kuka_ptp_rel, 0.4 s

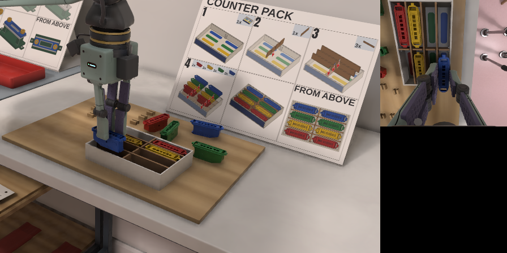R joints -48 101 71 122 -109 -99 18, 596 -97 905, 0 0 -100, -100 10 0, 19. Torso joints 583. Camera 44 -477 1236, 83 34 -43, 42 -90 10

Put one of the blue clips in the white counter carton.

PTP_REL {A1 -0.09, A2 -0.84, A3 1.05, A4 0.72, A5 1.19, A6 0.59, A7 -0.20}
GRIP(0.2)
